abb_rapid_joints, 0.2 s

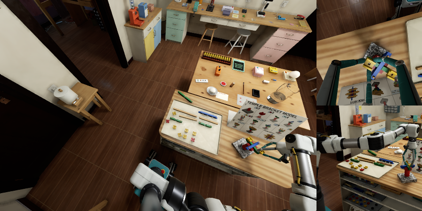R joints 118 69 -108 79 98 -93 -44, 582 -593 157, -1 2 -100, 60 80 1, 30, tips 0 -20 198, 20 10 199, -19 10 199. Torso joints 259. Base. Camera 138 21 1005, 41 25 -88, 50 -87 -1
MoveAbsJ [117.5,69.1,-108.3,79.1,97.8,-92.6,-43.9], vmax, fine, tool0;
g_MoveTo 30.1;
Set_thumb [0.0,-20.5,198.1];
Set_index [19.6,9.7,198.8];
Set_middle [-19.4,10.3,198.9];
Set_torso [259.1];
Set_base [0.0,0.0,0.0];

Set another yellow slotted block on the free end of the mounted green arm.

MoveAbsJ [117.4,69.5,-108.4,80.1,97.4,-92.2,-42.3], vmax, fine, tool0;
g_MoveTo 15.1;
Set_thumb [0.0,-19.6,198.4];
Set_index [13.4,8.3,197.1];
Set_middle [-12.7,8.9,197.1];
